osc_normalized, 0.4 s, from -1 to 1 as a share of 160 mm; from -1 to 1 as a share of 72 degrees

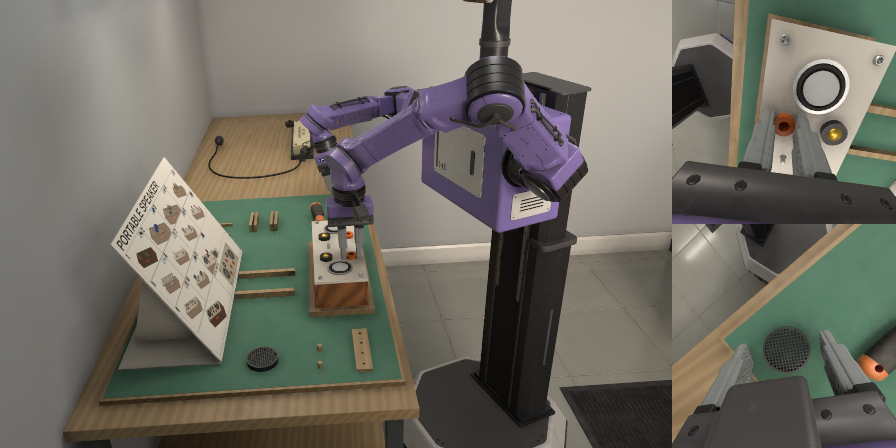R 268 -368 55, -23 25 -94, 75 67 0, 76. L 433 63 105, 0 0 -100, 94 -33 0, 23. Base. Camera 871 1084 732, -33 -83 -45, -92 39 -4

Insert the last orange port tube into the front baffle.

[-0.006, 0.004, -0.135, 0.000, 0.000, 0.000, -0.62, 0.001, 0.000, 0.006, 0.000, 0.000, 0.000, 0.20, 0.000, 0.000, 0.000]
